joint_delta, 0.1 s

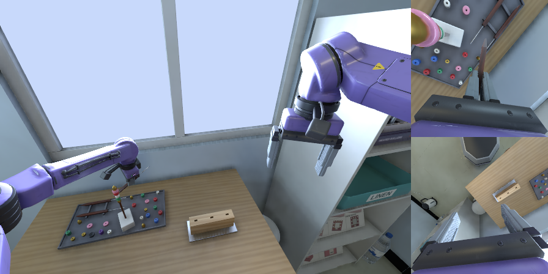R joints 140 24 69 80 90 125 -172, 478 -100 448, 0 0 -100, 0 100 0, 94. L joints 106 60 62 78 -70 -89 12, 591 478 146, 15 26 -95, 53 79 30, 11. Torso joints 719. Base. Camera 138 22 699, 83 21 -51, 24 -97 0

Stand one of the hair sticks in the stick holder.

R500501500501500499500500 L535511494616438551687489 B500500500
